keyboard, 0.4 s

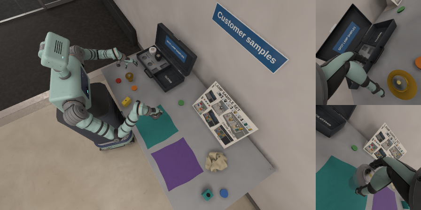R -36 1026 422, 0 100 0, 97 0 25, 63, tips 13 3 104, 17 78 105, 4 78 105. L -249 1063 888, 0 100 0, -95 0 -30, 81, tips 13 11 103, 18 -89 104, 3 -89 105. Base. Camera 1207, -1 90 44, 100 2 0

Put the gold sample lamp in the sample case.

R> x15 L> a25 f29 s35
